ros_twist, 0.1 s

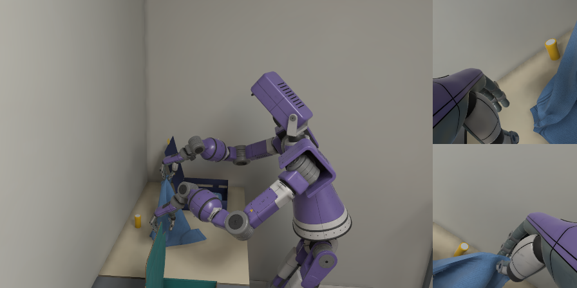R 631 -141 245, 19 1 -98, 98 5 19, 0, tips 16 41 123, 21 57 125, 4 56 125, -12 51 122. L 592 104 115, 1 0 -100, -100 -6 -1, 42, tips 15 -18 124, 21 -75 126, 4 -76 125, -12 -76 122. Base. Camera 263 1524 1008, 7 -94 -32, -99 -9 4

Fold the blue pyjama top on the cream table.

right_twist: {linear: {x: 0.000, y: 0.000, z: 0.000}, angular: {x: 0.00, y: 0.00, z: 0.00}}
right_gripper: {position: 0.000}
right_thumb: {thumb_x: 0.000, thumb_y: 0.000, thumb_z: 0.000}
right_index: {index_x: 0.000, index_y: 0.000, index_z: 0.000}
right_middle: {middle_x: 0.000, middle_y: 0.000, middle_z: 0.000}
right_ring: {ring_x: 0.000, ring_y: 0.000, ring_z: 0.000}
left_twist: {linear: {x: 0.000, y: 0.000, z: 0.000}, angular: {x: 0.00, y: 0.00, z: 0.00}}
left_gripper: {position: 0.045}
left_thumb: {thumb_x: 0.000, thumb_y: 0.000, thumb_z: 0.000}
left_index: {index_x: 0.000, index_y: 0.000, index_z: 0.000}
left_middle: {middle_x: 0.000, middle_y: 0.000, middle_z: 0.000}
left_ring: {ring_x: 0.000, ring_y: 0.000, ring_z: 0.000}
cmd_vel: {linear: {x: 0.000, y: 0.000}, angular: {z: 0.00}}
